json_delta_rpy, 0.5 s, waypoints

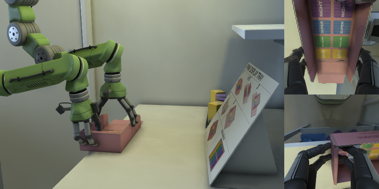R 470 -101 31, 13 12 -98, 0 99 12, 6, tips 18 -7 138, 18 15 142, -18 15 143, -18 -6 143. L 501 59 57, 0 1 -100, -100 1 0, 126, tips 19 76 145, 18 -76 145, -18 -76 145, -18 76 145. Base. Camera 868 -1043 405, -23 95 -21, 97 23 -2

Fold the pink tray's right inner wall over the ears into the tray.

{"right": {"position": {"x": -0.4, "y": 0.6, "z": 0.3}, "rotation": {"roll": 0.0, "pitch": 0.3, "yaw": 0.4}, "grip": 0.30, "thumb": {"thumb_x": 0.0, "thumb_y": -22.1, "thumb_z": 6.2}, "index": {"index_x": 0.0, "index_y": 19.7, "index_z": 3.4}, "middle": {"middle_x": 0.0, "middle_y": 18.9, "middle_z": 2.8}, "ring": {"ring_x": 0.0, "ring_y": -26.1, "ring_z": 1.9}}, "left": {"position": {"x": 1.1, "y": -0.5, "z": -0.6}, "rotation": {"roll": 0.0, "pitch": 0.0, "yaw": -0.2}, "grip": 0.97, "thumb": {"thumb_x": 0.0, "thumb_y": -8.9, "thumb_z": 3.1}, "index": {"index_x": -1.0, "index_y": 12.6, "index_z": 4.4}, "middle": {"middle_x": -1.0, "middle_y": 11.0, "middle_z": 4.2}, "ring": {"ring_x": -0.5, "ring_y": -11.3, "ring_z": 4.1}}, "base": {"forward": 0.0, "left": -0.1, "turn_left": 0.0}}
